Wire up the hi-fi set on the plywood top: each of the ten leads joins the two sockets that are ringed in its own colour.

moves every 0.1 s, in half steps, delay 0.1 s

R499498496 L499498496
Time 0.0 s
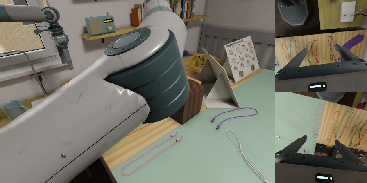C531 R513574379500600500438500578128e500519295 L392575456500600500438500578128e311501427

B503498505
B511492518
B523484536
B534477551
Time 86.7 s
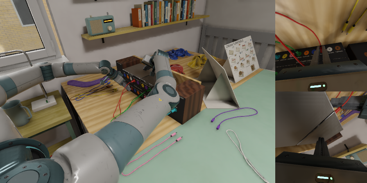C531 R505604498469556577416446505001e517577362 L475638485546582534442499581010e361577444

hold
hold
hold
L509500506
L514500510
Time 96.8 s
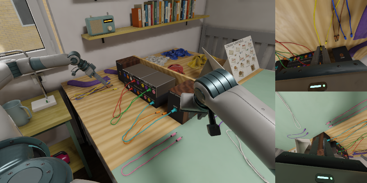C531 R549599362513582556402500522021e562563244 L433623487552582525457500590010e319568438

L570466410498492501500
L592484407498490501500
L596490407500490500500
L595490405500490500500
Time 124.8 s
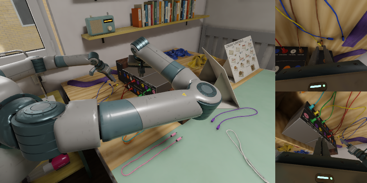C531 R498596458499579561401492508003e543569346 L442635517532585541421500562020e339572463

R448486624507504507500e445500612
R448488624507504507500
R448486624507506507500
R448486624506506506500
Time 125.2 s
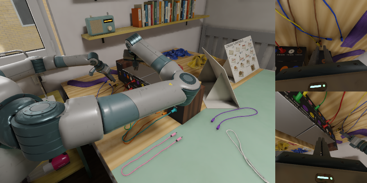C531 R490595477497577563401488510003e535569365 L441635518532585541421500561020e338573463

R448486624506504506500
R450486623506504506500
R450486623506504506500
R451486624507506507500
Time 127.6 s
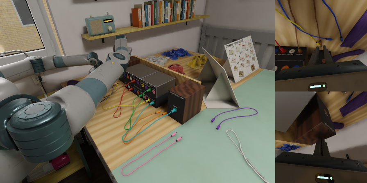C531 R464600548494569572404475516002e470562415 L441634517532585542421500561020e339573462

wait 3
L502502503
L503504505
hold
hold
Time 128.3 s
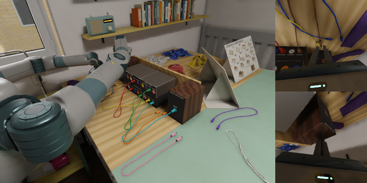C531 R464600548494569572404476516002e470563415 L441635517532585542421500561020e339573462

hold
L502508496502492499493
L507514488502484499500
L512522478503474498500
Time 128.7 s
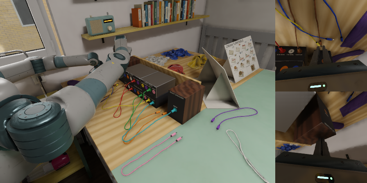C531 R464600548494569572404476516002e470563415 L441635517532585543420500559013e339573462

L515526473505468497500
L515528473508468497500
L513528479508470497500
L512528489503480498500e530512494
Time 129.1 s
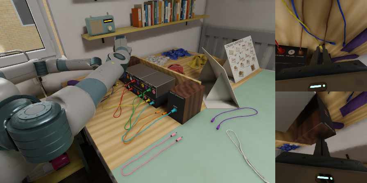C531 R464600548494569572404476516002e470563415 L444639513525583550410500545013e343577462

L508528502e521510496
L508524512
L507522514
L505516511
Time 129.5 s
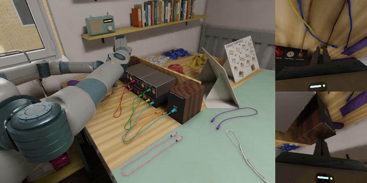C531 R464600548494569572404475516002e470563415 L445643512522582553408500538013e347579461

hold
hold
L499502503500500500488
hold
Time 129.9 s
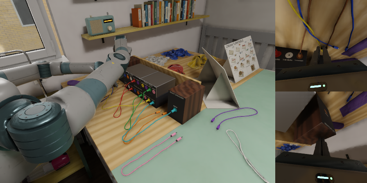C531 R464600548494569572404475516002e470563415 L446645513522582553408500538011e348580460

hold
hold
L500502500500502500500
L503500498500510500500
L507500496500522500500
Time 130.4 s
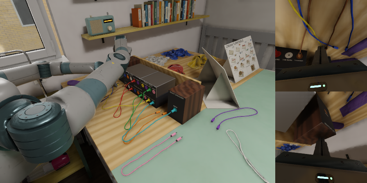C531 R464600548494569572404475516002e470563415 L445645513522582553408500539003e348580460

L508498494500532500500
L509498492500538500500
L511500488500532500500
L512504485500524500519
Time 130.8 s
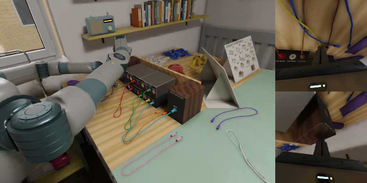C531 R464600548494569572404475516002e470563415 L446645513529582550413500550003e344580461

L511506488
hold
hold
L500500500
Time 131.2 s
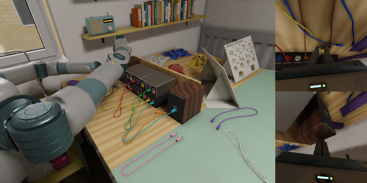C531 R464600548494569572404475516002e470563415 L448645510535582546421500561022e342580461

L496490498
L492476498
L484464508498500501500
L476458521497500502500
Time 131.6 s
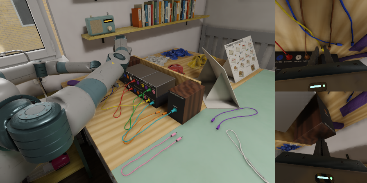C531 R464600548494569572404475516002e470563415 L447643509535582546421500561022e341579461

L473462535495498503500e487466506
L473470539495498503500
L482480534
L486488526497500502500
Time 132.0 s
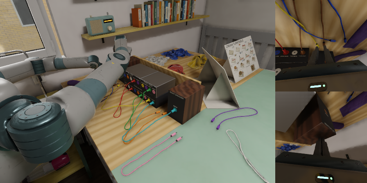C531 R464600548494569572404476516002e470563415 L443637514534583544420500561022e339574462

L493496514
L495498511
hold
hold
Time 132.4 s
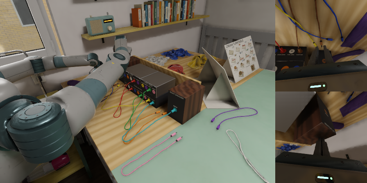C531 R464600548494569572404476516002e470563415 L441635517533584543420500561022e339573463

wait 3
L502518506498502501500
L505536511497506502500
L506552513
L508554512
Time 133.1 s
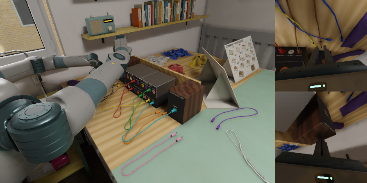C531 R464600548494569572404476516002e470563415 L442637518533584542421500561022e339574462

L506544506
L503530505
hold
hold
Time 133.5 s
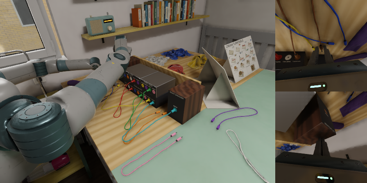C531 R464600548494569572404476516002e470563415 L443644519533585541422500563022e341578462

hold
L501502502500500500478
hold
hold
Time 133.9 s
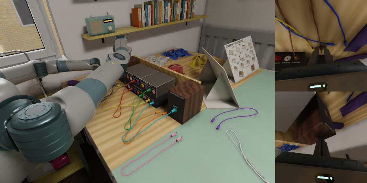C531 R464600548494569572404476516002e470563415 L443645519533585541422500563018e341578461

hold
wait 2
L494488494
L489470488
L484450494502506499500e471468507
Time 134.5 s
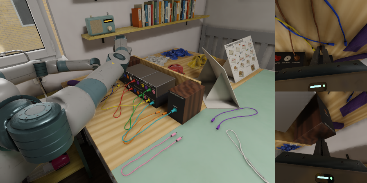C531 R464600548494569572404475516002e470563415 L442645519533585541422500563012e341578462

L483440504502516499500
L488440522502528496500
L494442538502536496500
L502452547504536495500
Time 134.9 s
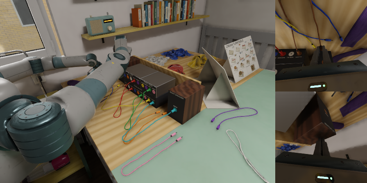C531 R464600548494569572404475516002e470563415 L440635519537584540427500568012e336573463

L508460548504532495500
L515478540504520495500
L520492530
L518502519
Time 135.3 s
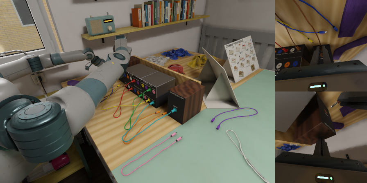C531 R464600548495569572404476516002e470563415 L440629525546582534440501580012e335571463

L514504510
hold
hold
hold
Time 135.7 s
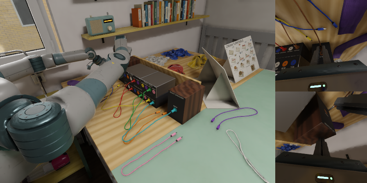C531 R464600548494569572404476516002e470563415 L443628529547582533442500581012e338571463

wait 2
L508504504
L513504506
L519504507
L517502508
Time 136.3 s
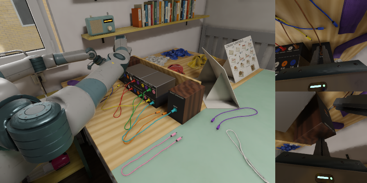C531 R464600548495569572404476516002e470563415 L444628529547582533442500581012e339571463

L517502511
L515502512
L511502509
hold
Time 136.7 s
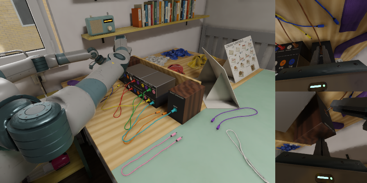C531 R464600548494569572404476516002e470563415 L447628530547582533442501582012e343571462

hold
hold
L507502507
L516502513
L522502519
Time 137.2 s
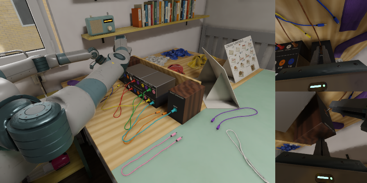C531 R464600548495569572404476516002e470563415 L448628531547582533442500581012e344571462

L526500521
L527500523
L527500523
L524502518
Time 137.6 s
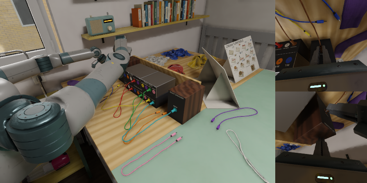C531 R464600548495569573404476516003e470563415 L451628533547582532442501582012e351571461

L512502511
L502502503
L493502497
L492502496
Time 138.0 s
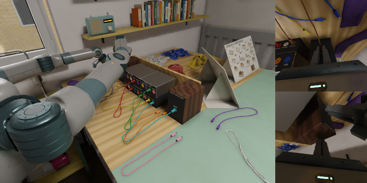C531 R464600548495568573404476516002e470563415 L452628534547582532442500582012e354571461

Le485498503
hold
L495502496
hold
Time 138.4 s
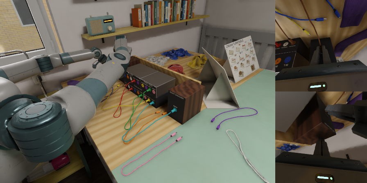C531 R464600548494569572404475516002e470563415 L452628534548581534442500581012e351571461

hold
L500502500500500500500
hold
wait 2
L500502500500500500500
